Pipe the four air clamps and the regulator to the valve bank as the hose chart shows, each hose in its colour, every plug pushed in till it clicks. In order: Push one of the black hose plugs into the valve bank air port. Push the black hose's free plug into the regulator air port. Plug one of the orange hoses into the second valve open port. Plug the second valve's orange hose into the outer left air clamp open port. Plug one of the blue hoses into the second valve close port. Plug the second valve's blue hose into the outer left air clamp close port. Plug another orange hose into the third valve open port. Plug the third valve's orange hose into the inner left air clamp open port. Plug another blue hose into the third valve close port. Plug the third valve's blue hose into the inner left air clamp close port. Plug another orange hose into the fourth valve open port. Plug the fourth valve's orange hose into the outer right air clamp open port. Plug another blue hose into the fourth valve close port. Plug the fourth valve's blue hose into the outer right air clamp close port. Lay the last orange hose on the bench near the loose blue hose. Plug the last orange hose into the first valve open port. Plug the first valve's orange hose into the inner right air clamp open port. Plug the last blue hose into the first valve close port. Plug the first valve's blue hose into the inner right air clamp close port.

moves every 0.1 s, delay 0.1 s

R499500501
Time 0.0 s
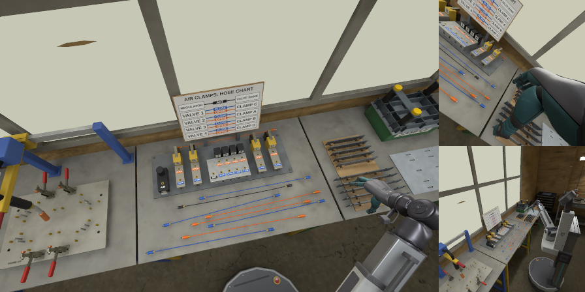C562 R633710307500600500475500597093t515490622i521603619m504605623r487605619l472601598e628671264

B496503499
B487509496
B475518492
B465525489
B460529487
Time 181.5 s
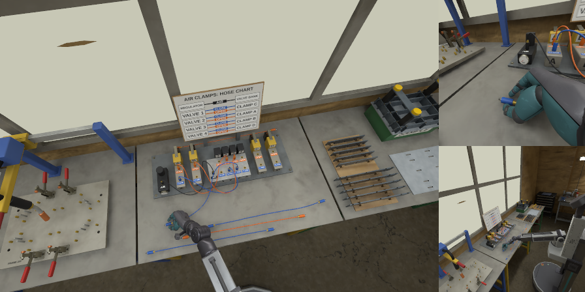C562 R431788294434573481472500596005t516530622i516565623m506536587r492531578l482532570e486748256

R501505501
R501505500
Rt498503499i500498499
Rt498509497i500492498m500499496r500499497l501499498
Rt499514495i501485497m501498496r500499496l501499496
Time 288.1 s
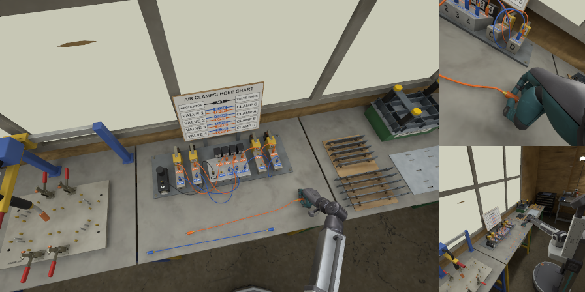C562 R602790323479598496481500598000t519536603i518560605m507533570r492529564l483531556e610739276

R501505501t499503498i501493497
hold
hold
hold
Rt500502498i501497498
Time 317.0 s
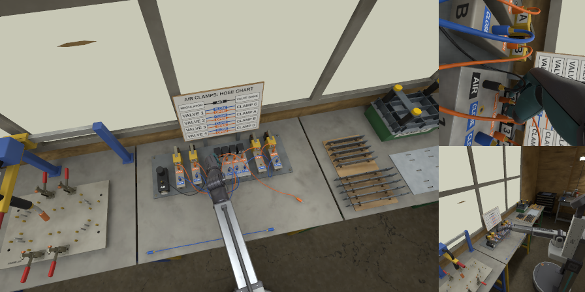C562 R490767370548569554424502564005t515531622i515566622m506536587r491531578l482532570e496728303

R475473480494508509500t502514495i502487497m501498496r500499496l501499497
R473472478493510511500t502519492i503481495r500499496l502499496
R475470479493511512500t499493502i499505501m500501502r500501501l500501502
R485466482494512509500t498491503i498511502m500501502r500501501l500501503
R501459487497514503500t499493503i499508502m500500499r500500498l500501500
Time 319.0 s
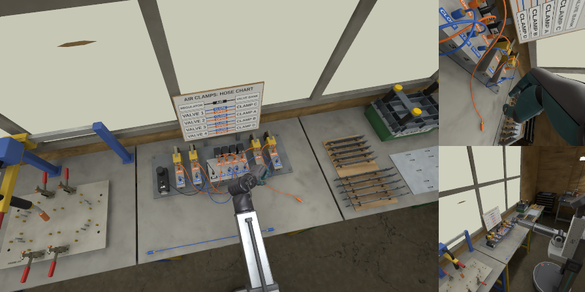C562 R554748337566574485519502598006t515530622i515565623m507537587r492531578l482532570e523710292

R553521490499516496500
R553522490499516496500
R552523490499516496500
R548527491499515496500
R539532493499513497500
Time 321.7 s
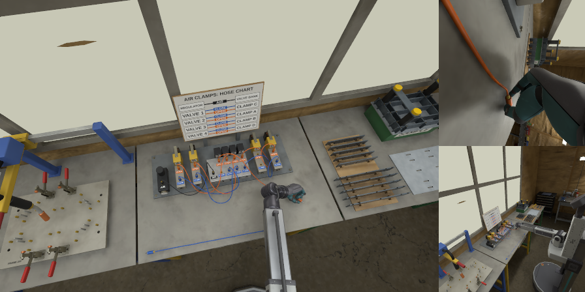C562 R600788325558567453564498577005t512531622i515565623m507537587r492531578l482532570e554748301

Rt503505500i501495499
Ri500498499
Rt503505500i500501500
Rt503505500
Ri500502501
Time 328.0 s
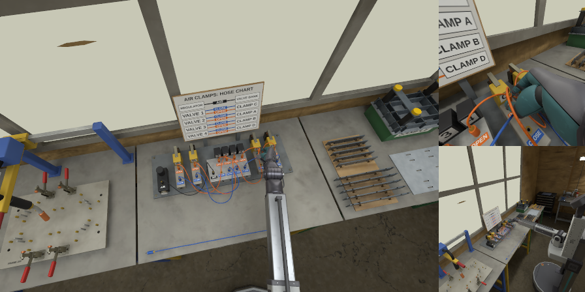C562 R549765383453575547570499572000t514540622i516564622m507533570r492528564l483531556e554730313

R501511502499500498500
R501510501500500498500
R501508501
R501507501
R501505500
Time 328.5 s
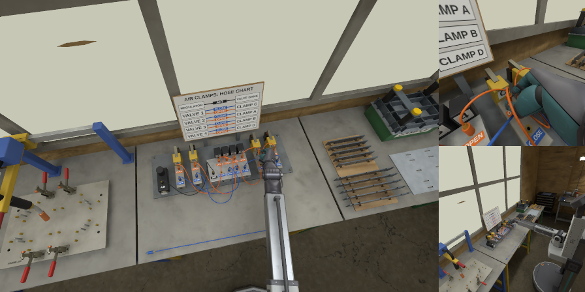C562 R549770384455576546570498572000t514540622i516564622m507533570r492528564l483531556e553733314

R500504500
hold
Rt502512495i501489497
Rt502514494i502487497
Rt502516493i502485496
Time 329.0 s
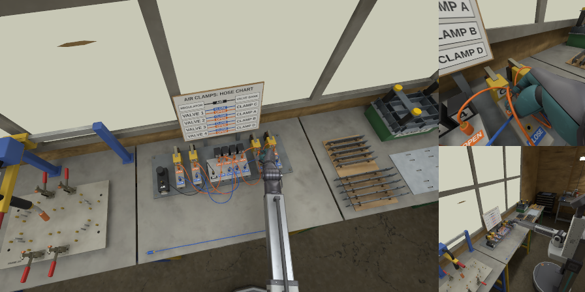C562 R549771384455576546570498572000t515540622i516564622m507533570r492528564l483531556e553734314

Rt502517492i502482495
Rt503519491i503480494
Rt503521490i503478493
hold
Rt503519491i503481494
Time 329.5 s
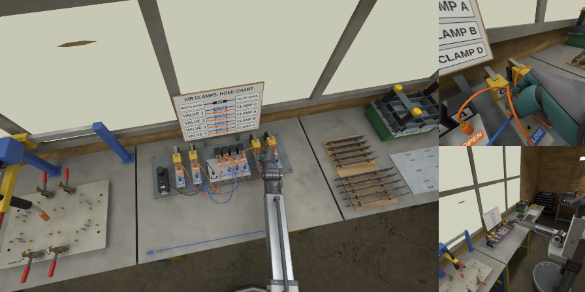C562 R549771384455576546570498572000t514540622i516563622m507533570r492528564l483531556e553734314

Rt503521490i503479493
hold
R500502501499500499500
R499504501498500497500
R499505501498500497500
R499506501498500498500
R499507501
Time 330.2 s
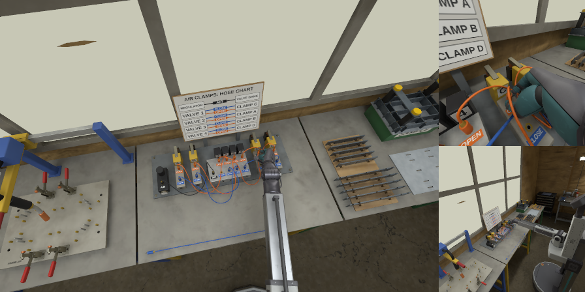C562 R549772384457578545570497572000t515541622i516563622m507533570r492528564l483531556e552734315

R499509501
R499510501
R499510502
hold
R499506501
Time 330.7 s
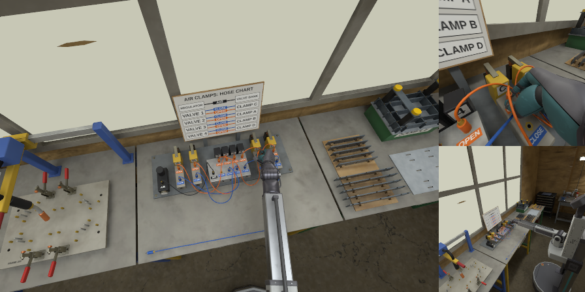C562 R549773384457579545570497572000t516541622i516563622m507533570r492528564l483531556e552735315

hold
hold
R499504501t501518492i503481495m500500501r500501500l500500502
R499502501t500506496i501489498m500500506r500500503
R499501501t499493500i500499500m500502509r499501510l500500509
R499500501t499489500i499502500m500502509r499501508l500501512
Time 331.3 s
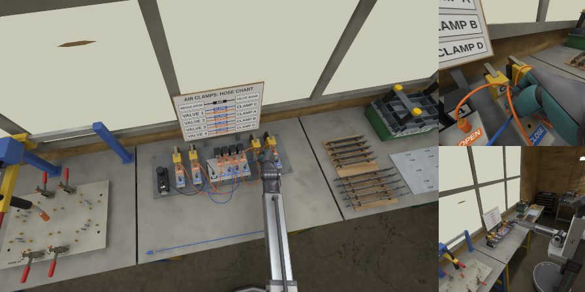C562 R549773384458579544570497572000t516539621i516563622m507533573r492529566l483531558e552735315

R499499501t499489500i499503500m499503509
Rt500491500i500503500m499502508r500501503
Rt500494500r500501503
R500500500i500501500r500501503l500501502
Rt500498501m500500501l500501502
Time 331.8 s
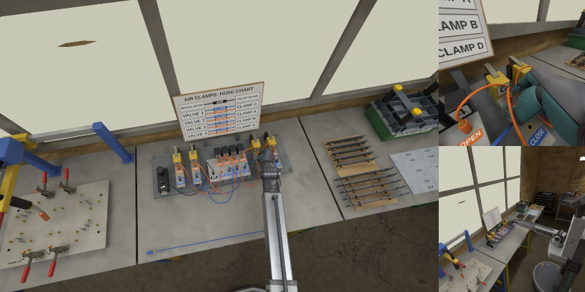C562 R549773384457579544570498572010t515526621i515567622m506536586r492531577l482532569e552735315

hold
Rt501500501
Rt501501500i500499500l500500501
Rt500502500
Rt500502500
Rt500502500
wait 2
R503496498t500502500i500503501
R506490495500499499500i500499500
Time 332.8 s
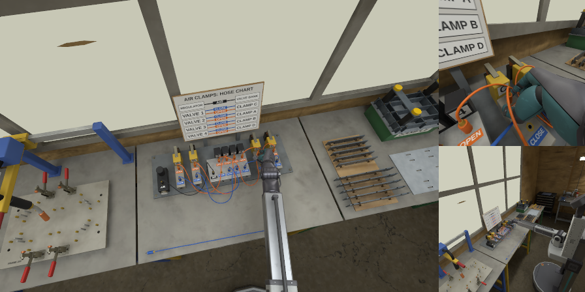C562 R549772384457579544570498572008t516529622i515567623m506536587r491531578l482532570e552734315

R511483492500498498500t500505499i500499500r500500499
R518478490499496497500t500510497i501491499m500499497r500499496l501500498
R525476488498491494500t499499500i500499500m500501500r500500499l500500501
R529473487497487491500m500501501
R530471487497486490500r500500501
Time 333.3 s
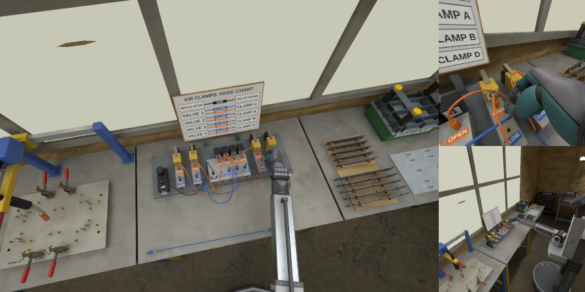C562 R560761377460584537560494580003t515532622i516563622m506536586r491531578l482532570e563723310

R526469486497486491500i499503500m500500501
R514466484497488494500
R500463482498491498500
R483466479499493501500i500499500
R471473476500494502500i500499500
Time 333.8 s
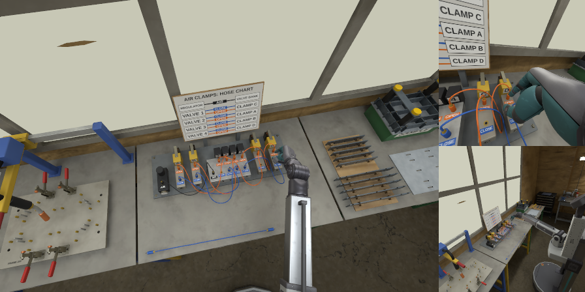C562 R563743367461589526543492590006t515530622i515566623m506537587r492531578l481532571e570705304

R463485471500495502500
R460495468499495503500
R457500466499495503500
R458501467499495503500
R458501467499494503500
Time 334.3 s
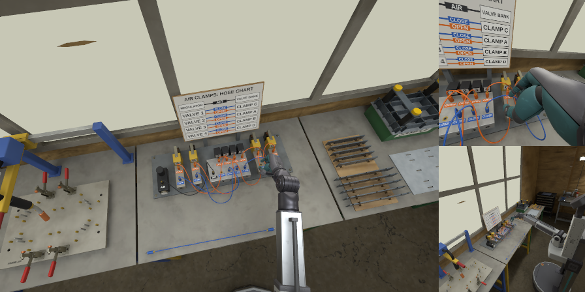C562 R541739351456587522535494594006t515530622i515565623m506537587r492531578l481532571e555703288

R459501467499494503500
R458502467499495503500
R457502467499495503500
R458501467499494502500
R459501467499494502500
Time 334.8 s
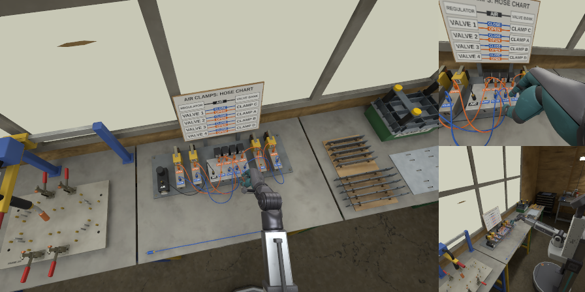C562 R518740333450585517525496597006t515530622i515565623m506537587r492531578l481532571e540704272

R459501467499495503500
R458501467499495503500
R459503467499494503500
R459505467499494503500
R459507468499494503500
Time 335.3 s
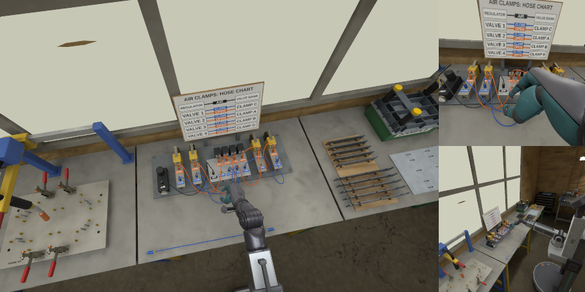C562 R494741315445583511516498599006t515530622i515565623m506537587r492531578l481532571e525706257

R459509468499495503500
R460511468499495503500
R460512468500494502500
R460513468500494502500
R460513468499495503500
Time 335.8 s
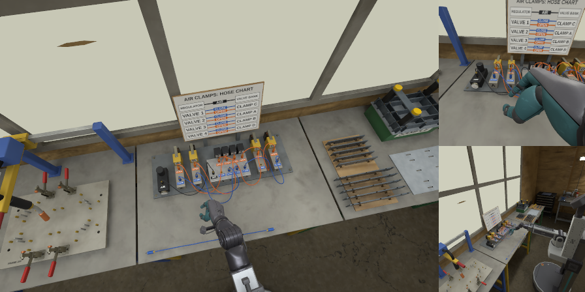C562 R471747298441581505507498600006t515530622i515565623m506537587r492531578l481532571e511712244

R460513468499495503500
R460512469499494503500
R459513468499494503500
R460513468499495503500
R461513468499495503500
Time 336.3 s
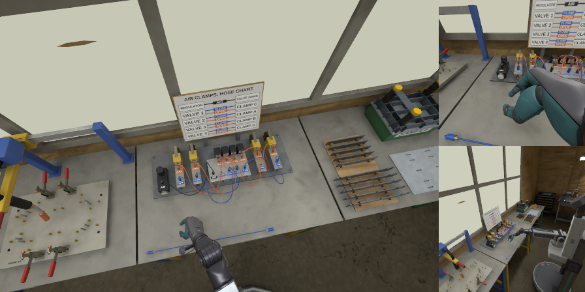C562 R448754280437578499498499600006t515530622i515565623m506537587r492531578l481532571e496718232

R461513468499494502500
R462516470499494502500
R464522472499495503500
R470526476499496503500
R475529480499496502500
